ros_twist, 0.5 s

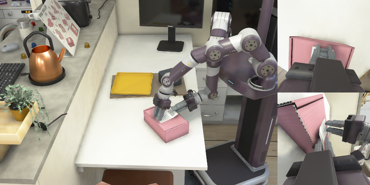R 430 -4 100, 94 -10 -33, 33 5 94, 13. L 537 8 94, 31 4 -95, 15 -99 0, 26. Base. Camera 1055 1250 1164, -27 -79 -56, -93 35 -5

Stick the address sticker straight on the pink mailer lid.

right_twist: {linear: {x: -0.018, y: -0.002, z: -0.001}, angular: {x: 0.01, y: 0.01, z: 0.03}}
right_gripper: {position: 0.013}
left_twist: {linear: {x: 0.000, y: 0.000, z: 0.000}, angular: {x: 0.00, y: 0.00, z: 0.00}}
left_gripper: {position: 0.026}
cmd_vel: {linear: {x: 0.000, y: 0.000}, angular: {z: 0.000}}
